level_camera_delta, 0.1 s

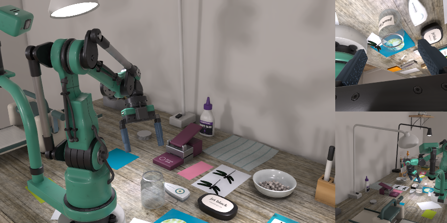R -58 414 830, 20 88 -44, 91 0 42, 76. Camera 1294, 0 37 93, 100 0 0

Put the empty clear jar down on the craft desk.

R498487504501500501500
